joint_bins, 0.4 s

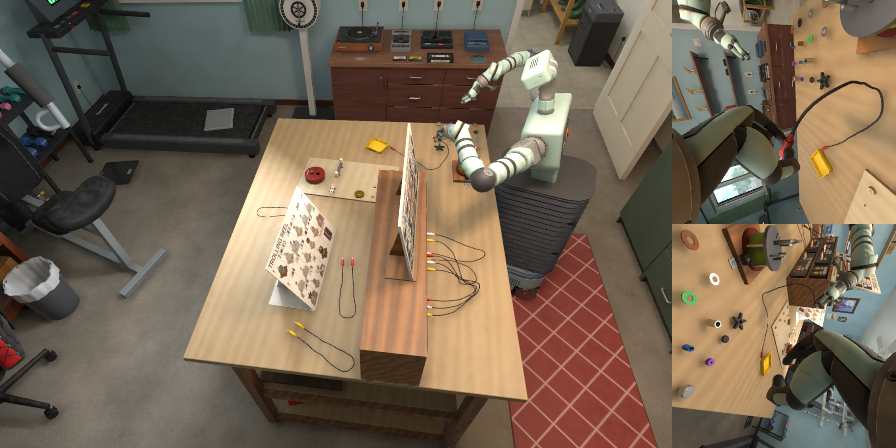R joints 69 90 -39 138 92 -50 -15, 489 -162 217, 70 0 -71, 0 100 0, 10, tips 14 24 90, 14 55 92, 5 37 63. L joints 70 92 -42 133 92 -49 -17, 516 192 216, 70 6 -71, -8 100 0, 2, tips 15 -28 91, 15 -48 92, 6 -38 53. Torso joints 171. Base. Camera 161 1741 1413, 34 -56 -76, -89 -46 -6

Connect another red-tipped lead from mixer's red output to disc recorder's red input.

131 125 127 129 126 123 133 30 128 128 128 128 128 128 128 128 128 125 132 129 129 130 133 124 2 128 128 128 128 128 128 128 128 128 128 128 136 140
